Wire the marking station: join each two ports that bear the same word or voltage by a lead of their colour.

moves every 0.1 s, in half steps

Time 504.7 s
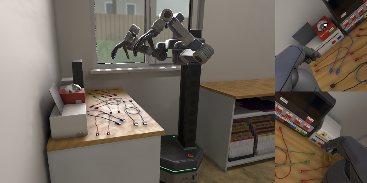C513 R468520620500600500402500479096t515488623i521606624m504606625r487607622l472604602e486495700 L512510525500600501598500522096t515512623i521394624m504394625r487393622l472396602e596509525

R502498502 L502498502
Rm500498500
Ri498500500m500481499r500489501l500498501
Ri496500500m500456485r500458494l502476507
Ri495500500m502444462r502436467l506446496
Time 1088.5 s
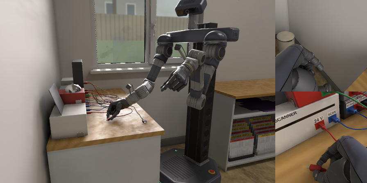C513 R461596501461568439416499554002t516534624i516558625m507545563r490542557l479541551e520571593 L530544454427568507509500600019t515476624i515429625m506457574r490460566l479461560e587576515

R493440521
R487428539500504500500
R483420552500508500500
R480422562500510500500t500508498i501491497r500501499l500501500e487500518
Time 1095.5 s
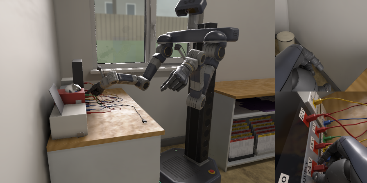C513 R414577562416552482492521597009t515529624i515564626m506543573r490540566l478540557e510567598 L530544455427568506509500600019t515476624i515429625m506457574r490460566l479461560e587576515

Rl500500502
Ri500499500r500500501
R500500502t501500500
Rl501499501
hold
Rr500500499
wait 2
Rt501501499
Rt501493499i500508500
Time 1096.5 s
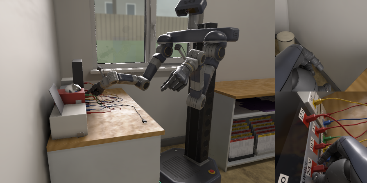C513 R414577562416552482492521597009t515529624i515564626m506543574r490540567l479539559e510567598 L530544455427568506509500600019t515476624i515429625m506457574r490460566l479461560e587576515

R502500502t501488499i500510500r500500499e493498505
R504498503t500489500
Rt500492500
R506492501t500495501
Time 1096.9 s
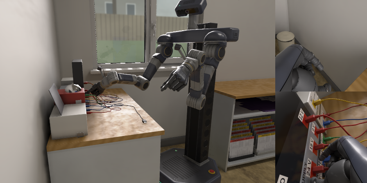C513 R414577562416552482492521597025t515518624i515573626m506544574r490540566l479539559e509567599 L530544455427568506509500600019t515476624i515429625m506457574r490460566l479461560e587576515

R514484504
R528470504500498500500t500501501
R542452500502494500500t500503500
R543434478502482498500t500504500
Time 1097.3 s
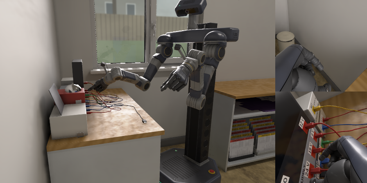C513 R421569562417552479488520597026t515518625i515574626m506544574r490540566l479539559e511568600 L530544455427568506509500600019t515476624i515429625m506457574r490460566l479461560e587576515

R536424442505468497500
R527418417506460497500
R524418410506458499500
R540434415506456499500e482478481
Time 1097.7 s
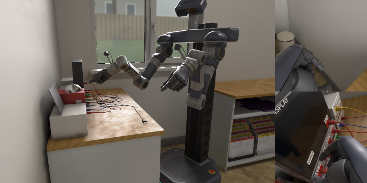C513 R428552543428555458460516590024t515520625i515574626m506544574r490540566l479539559e508565596 L530544454427568506509500600019t515476624i515429625m506457574r490460566l479461560e587576515

R567460420506454499500e501496494
R589482427508452501500e516512500
R596494430508454503500e522518501
R598498431506456503500e520516499
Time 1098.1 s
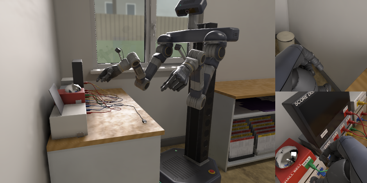C513 R447548526445558439431511572024t515520625i515574626m506544574r490540566l479539559e510566595 L530544455427568506509500600019t515476624i515429625m506457574r490460566l479461560e587576515

R598500429506454501500e519512496
R596500430508454501500e515506494
R596498430508454501500e510502489
R598498429506456501500e506500485
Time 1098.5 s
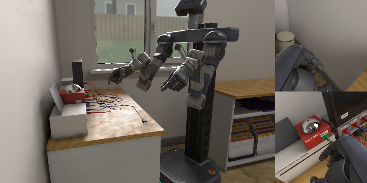C513 R470549510468561428411507545024t515520625i515574626m506544574r490540566l479539559e513567594 L530544455427568506509500600019t515476624i515429625m506457574r490460566l479461560e587576515

R598498429506456501500e505496480
R596500430506454501500e503492478
R598502431506454501500e503492478
R599516441506460503500
